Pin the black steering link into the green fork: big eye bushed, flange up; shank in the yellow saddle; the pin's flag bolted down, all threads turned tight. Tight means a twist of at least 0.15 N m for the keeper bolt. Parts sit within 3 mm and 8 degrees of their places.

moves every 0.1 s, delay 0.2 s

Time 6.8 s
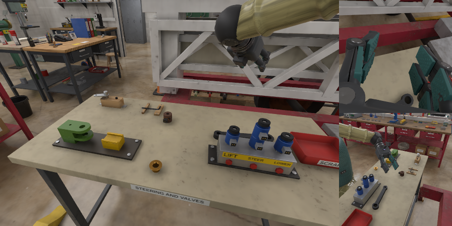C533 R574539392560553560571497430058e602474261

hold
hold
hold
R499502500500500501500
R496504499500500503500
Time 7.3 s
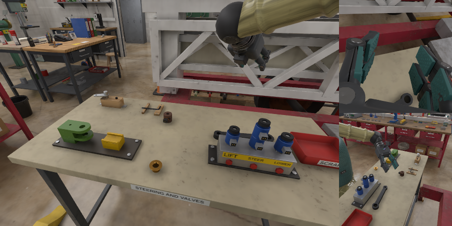C533 R574539391560553560572497431058e602474260

R493505499501501505500
R490507498501501507500e498499500
R486509497500501509500e497498499
R483511496500501511500e498499499
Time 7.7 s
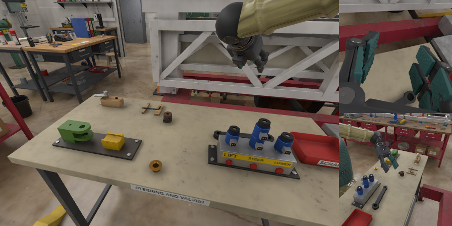C533 R572540391558555560572500430058e603475261

R480513496501501513500e499500499
R477514495501502515500e500499499
R474514493500503517500e500499500
R470515492500504519500e499499500
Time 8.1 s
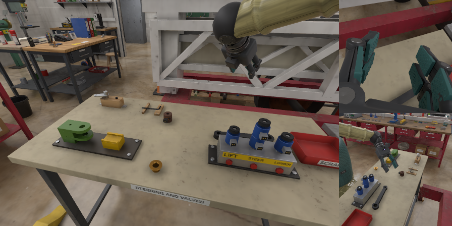C533 R565545390550563559569512429058e602474260

R467516491500505521500e499500499
R464516489499506523500e499499499
R461515488499507525500e499499499
R457513487499508526500e499499499
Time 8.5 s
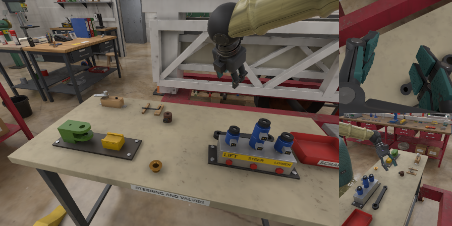C533 R553551386534575557559530425058e601473260

R454511485497509528500e499500500
R452509484496511529500e500500500
R451506484495513530500e500500500
R449503483494514531500e499500500
